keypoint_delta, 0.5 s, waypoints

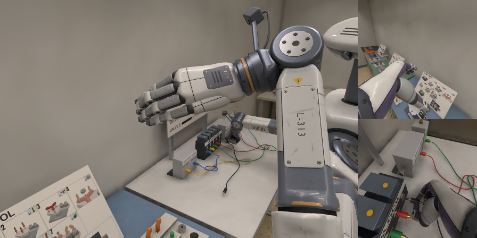R 272 738 1419, -51 86 5, 58 30 75, 2, tips 18 34 106, 18 58 108, 7 45 64, -10 43 57, -22 42 52. L -17 158 458, -51 67 54, 83 24 50, 96, tips 15 12 123, 21 -106 124, 4 -106 125, -13 -107 122, -28 -104 102. Base. Camera 773, 0 37 93, 100 1 0

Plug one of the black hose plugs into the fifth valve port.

R485500507503501503498499496t502515492i503486492m500500499r500500499l501500499 L500500500
